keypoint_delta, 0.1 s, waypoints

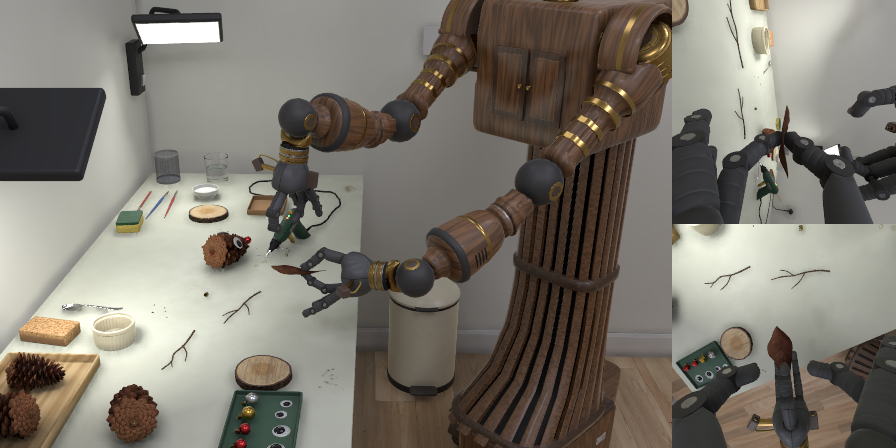R -106 617 1450, -12 99 -3, 44 8 89, 49, tips 0 -35 131, 23 103 129, 0 32 131, -23 102 130. L -61 703 1416, -91 13 39, -8 -99 12, 0, tips 0 8 144, 23 -86 142, 0 -6 147, -23 -86 142. Camera 860, 0 39 92, 100 0 0

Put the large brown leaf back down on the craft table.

R507520487504500492507500500t500501499i500501500m500502500r500501499 L500501500t500496498i500500500m500508496r500500500
